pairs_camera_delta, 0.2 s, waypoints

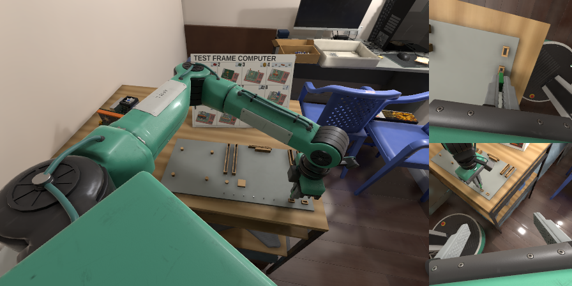R 475 115 281, -39 8 92, 80 -47 38, 110. L 242 149 556, 0 68 74, -13 73 -67, 7. Base. Head 40 47. Camera 571, 0 -68 -73

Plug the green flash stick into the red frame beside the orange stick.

R: position x=+0 y=+0 z=+0 rotation rx=-0.1 ry=+0.1 rz=-0.1 | L: position x=-30 y=-19 z=+5 rotation rx=+0.0 ry=+0.1 rz=+0.2 grip=-7
